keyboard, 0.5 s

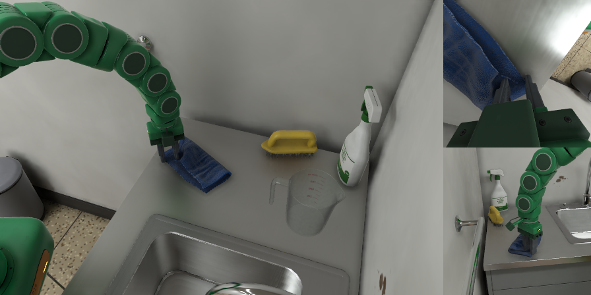R -154 782 749, 0 100 -1, -96 0 -29, 30. Camera 802, 0 71 71, 100 0 0

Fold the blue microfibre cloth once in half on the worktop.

> d5 f1 w1 x16
